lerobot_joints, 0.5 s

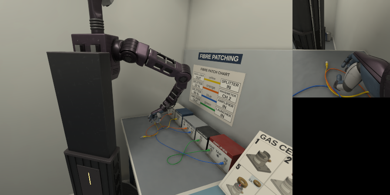R joints 45 64 -104 84 130 -52 -91, 226 -269 81, -47 2 -88, 5 100 0, 13, tips 14 21 90, 14 58 91, 5 36 62, -8 34 55, -18 33 50. Torso joints 908. Base. Camera -603 -404 576, 92 21 -34, 23 -97 1
{"j1.pos": 45.3, "j2.pos": 63.9, "j3.pos": -103.6, "j4.pos": 83.9, "j5.pos": 130.1, "j6.pos": -52.4, "j7.pos": -91.1, "grip.pos": 16, "thumb_x.pos": 14.0, "thumb_y.pos": 21.4, "thumb_z.pos": 90.4, "index_x.pos": 14.2, "index_y.pos": 57.7, "index_z.pos": 91.3, "middle_x.pos": 5.5, "middle_y.pos": 36.5, "middle_z.pos": 62.3, "ring_x.pos": -8.2, "ring_y.pos": 33.9, "ring_z.pos": 55.4, "little_x.pos": -17.7, "little_y.pos": 33.2, "little_z.pos": 49.7, "t1.pos": 908.1, "forward.pos": 0.0, "left.pos": 0.0, "turn_left.pos": 0.0}

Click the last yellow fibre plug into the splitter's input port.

{"j1.pos": 33.6, "j2.pos": 69.7, "j3.pos": -98.1, "j4.pos": 90.3, "j5.pos": 143.3, "j6.pos": -36.2, "j7.pos": -90.5, "grip.pos": 17, "thumb_x.pos": 14.1, "thumb_y.pos": 21.2, "thumb_z.pos": 90.4, "index_x.pos": 13.8, "index_y.pos": 57.5, "index_z.pos": 91.2, "middle_x.pos": 5.5, "middle_y.pos": 36.5, "middle_z.pos": 62.4, "ring_x.pos": -8.2, "ring_y.pos": 33.8, "ring_z.pos": 55.0, "little_x.pos": -18.3, "little_y.pos": 33.1, "little_z.pos": 49.2, "t1.pos": 908.1, "forward.pos": 0.1, "left.pos": -0.2, "turn_left.pos": 0.0}
